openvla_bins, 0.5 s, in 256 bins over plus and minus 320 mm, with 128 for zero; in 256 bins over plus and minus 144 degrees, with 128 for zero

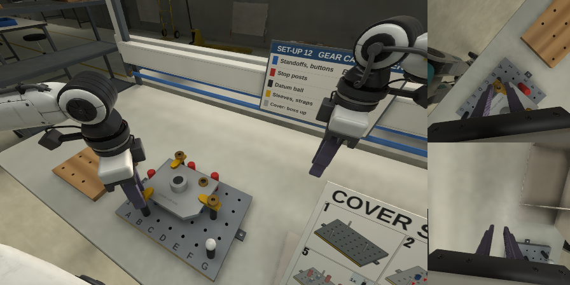R 242 54 433, 0 74 67, -51 58 -64, 27. L -179 127 444, 0 74 67, -36 -63 69, 35. Base. Camera 499, 0 -74 -67

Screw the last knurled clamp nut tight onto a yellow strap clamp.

128 128 128 128 128 128 54 128 128 128 128 112 113 69 128 128 128
